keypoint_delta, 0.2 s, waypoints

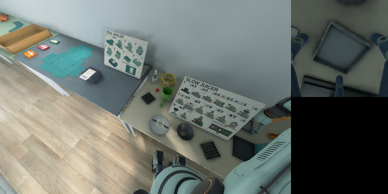R 712 673 215, 0 100 0, 83 0 -56, 128, tips 0 -72 147, 62 36 147, -62 36 147. Base. Camera 1462, 0 85 53, 100 0 0

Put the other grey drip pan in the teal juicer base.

R500509500495500502503500497t500500500i500500500m500500500
